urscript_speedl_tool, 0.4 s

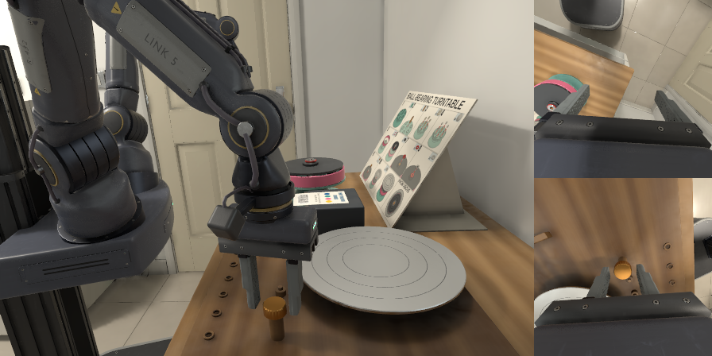R -14 265 365, 0 100 0, -95 0 32, 44. L -107 62 1106, 0 100 0, -20 0 98, 110. Base. Camera 329, -2 28 96, 100 8 0

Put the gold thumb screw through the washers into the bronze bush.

speedl(in_tool([0.001, -0.001, 0.002, -0.01, 0.00, -0.01]), a=5) # right
rq_move(255) # right
speedl(in_tool([0.000, 0.000, 0.000, 0.00, 0.00, 0.00]), a=5) # left
rq_move(0) # left
set_base([0.000, 0.000, 0.000])
